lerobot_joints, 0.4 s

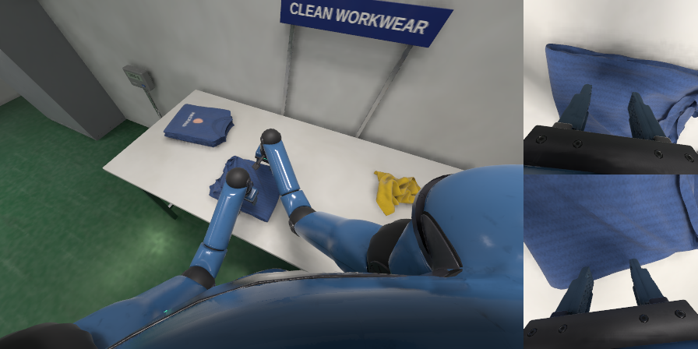R joints -4 23 86 1 -98 43, 614 -172 901, 20 3 -98, 60 78 15, 53. L joints -35 13 102 1 -104 -5, 456 -53 902, 15 -11 -98, 65 76 1, 53. Torso joints 702. Base. Head -15 56. Camera 99 -19 1615, 54 -14 -83, -26 -97 0
{"right_j1.pos": -4.3, "right_j2.pos": 23.5, "right_j3.pos": 86.2, "right_j4.pos": 1.0, "right_j5.pos": -97.8, "right_j6.pos": 42.7, "right_grip.pos": 56, "left_j1.pos": -35.3, "left_j2.pos": 13.0, "left_j3.pos": 102.1, "left_j4.pos": 0.5, "left_j5.pos": -104.4, "left_j6.pos": -5.2, "left_grip.pos": 57, "t1.pos": 701.6, "forward.pos": 0.0, "left.pos": 0.0, "turn_left.pos": 0.0, "pan.pos": -14.9, "tilt.pos": 56.0}

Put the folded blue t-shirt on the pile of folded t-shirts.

{"right_j1.pos": 1.0, "right_j2.pos": 21.5, "right_j3.pos": 88.7, "right_j4.pos": 0.0, "right_j5.pos": -104.6, "right_j6.pos": 36.5, "right_grip.pos": 56, "left_j1.pos": -44.1, "left_j2.pos": 13.3, "left_j3.pos": 100.1, "left_j4.pos": -0.9, "left_j5.pos": -103.1, "left_j6.pos": 5.6, "left_grip.pos": 57, "t1.pos": 701.6, "forward.pos": 0.0, "left.pos": 0.0, "turn_left.pos": 0.0, "pan.pos": -14.8, "tilt.pos": 56.0}
